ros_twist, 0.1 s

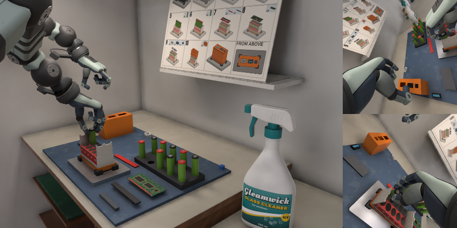R 456 99 109, 3 -2 -100, 100 4 3, 14, tips 13 25 105, 20 51 105, 6 52 106, -8 36 47. L 543 263 186, 1 0 -100, -70 71 0, 31, tips 12 -9 91, 13 -70 92, 5 -37 62, -8 -34 55. Base. Camera 192 -672 378, 55 79 -28, 81 -58 -2

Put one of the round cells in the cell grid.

right_twist: {linear: {x: -0.004, y: 0.000, z: 0.028}, angular: {x: 0.00, y: 0.00, z: 0.00}}
right_gripper: {position: 0.015}
right_thumb: {thumb_x: -0.002, thumb_y: -0.019, thumb_z: 0.003}
right_index: {index_x: 0.001, index_y: 0.016, index_z: -0.001}
right_middle: {middle_x: 0.000, middle_y: 0.013, middle_z: 0.002}
right_ring: {ring_x: 0.000, ring_y: 0.000, ring_z: 0.000}
left_twist: {linear: {x: 0.000, y: 0.000, z: 0.000}, angular: {x: 0.00, y: 0.00, z: 0.00}}
left_gripper: {position: 0.031}
left_thumb: {thumb_x: 0.000, thumb_y: 0.000, thumb_z: 0.000}
left_index: {index_x: 0.000, index_y: 0.000, index_z: 0.000}
left_middle: {middle_x: 0.000, middle_y: 0.000, middle_z: 0.000}
left_ring: {ring_x: 0.000, ring_y: 0.000, ring_z: 0.000}
cmd_vel: {linear: {x: 0.000, y: 0.000}, angular: {z: 0.00}}
